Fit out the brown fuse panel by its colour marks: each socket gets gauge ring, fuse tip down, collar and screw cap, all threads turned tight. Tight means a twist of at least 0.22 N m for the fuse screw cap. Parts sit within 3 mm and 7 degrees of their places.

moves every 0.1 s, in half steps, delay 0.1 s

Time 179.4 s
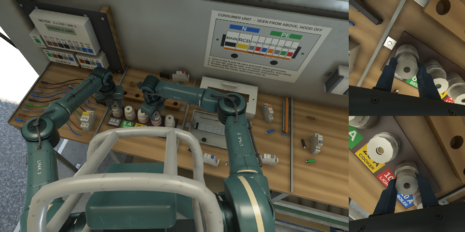C559 R478722379500600500559500580034e544654345 L431723391500600500599500487034e401653324

L501500502500614500500
L501500502500616500500e501498502
L501500502502616499500
L501500502502616499500
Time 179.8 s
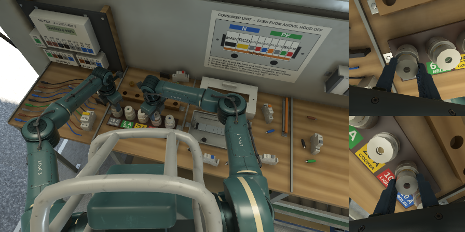C559 R478722379500600500559500580034e544655346 L431723391500600500566500425034e401653324

L501500502500614500500e500500497
L501500502502614499500
L501500502502616499500
L501500502502616499500e497500497
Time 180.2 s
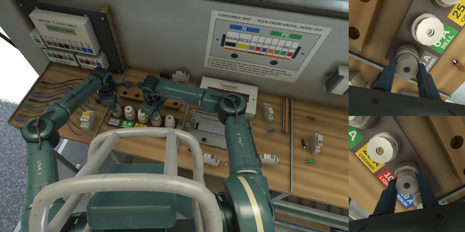C559 R478722379500600500559500580034e544655345 L431723391500600500490500400034e401653324

L501500502502612499500
L501500502502594499500
L501500502502572499500
L501500502502540499500
